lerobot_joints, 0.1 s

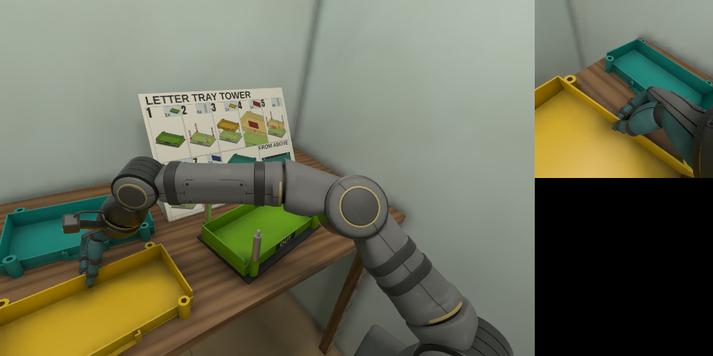R joints 3 50 54 62 -40 55 57, 576 296 26, -24 42 -87, 96 -4 -29, 0, tips 13 32 105, 17 42 103, 1 44 102. Torso joints 326. Camera 172 360 450, 52 -68 -51, -75 -66 12
{"j1.pos": 3.3, "j2.pos": 50.0, "j3.pos": 53.6, "j4.pos": 62.0, "j5.pos": -40.0, "j6.pos": 54.8, "j7.pos": 56.6, "grip.pos": 0, "thumb_x.pos": 12.8, "thumb_y.pos": 32.0, "thumb_z.pos": 105.1, "index_x.pos": 17.3, "index_y.pos": 42.5, "index_z.pos": 102.5, "middle_x.pos": 1.3, "middle_y.pos": 44.2, "middle_z.pos": 102.1, "t1.pos": 326.5}

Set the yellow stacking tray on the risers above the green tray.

{"j1.pos": 2.3, "j2.pos": 49.5, "j3.pos": 54.1, "j4.pos": 58.1, "j5.pos": -39.0, "j6.pos": 58.6, "j7.pos": 55.4, "grip.pos": 0, "thumb_x.pos": 14.9, "thumb_y.pos": 47.7, "thumb_z.pos": 99.7, "index_x.pos": 16.3, "index_y.pos": 32.5, "index_z.pos": 97.5, "middle_x.pos": 3.9, "middle_y.pos": 34.7, "middle_z.pos": 96.5, "t1.pos": 326.4}
